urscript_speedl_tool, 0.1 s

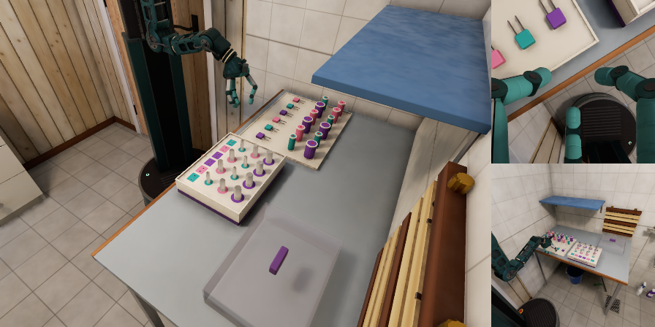R 2 524 901, 20 90 -39, -97 22 3, 55, tips 0 -36 152, 31 18 153, -31 18 153. Base. Camera 1468, 3 68 73, 100 -4 0

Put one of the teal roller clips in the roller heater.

speedl(in_tool([-0.001, -0.132, 0.003, 0.58, -0.41, 0.87]), a=5)
rq_move(161)
set_thumb([0.000, 0.000, 0.000])
set_index([0.000, 0.000, 0.000])
set_middle([0.000, 0.000, 0.000])
set_base([0.000, 0.000, 0.00])
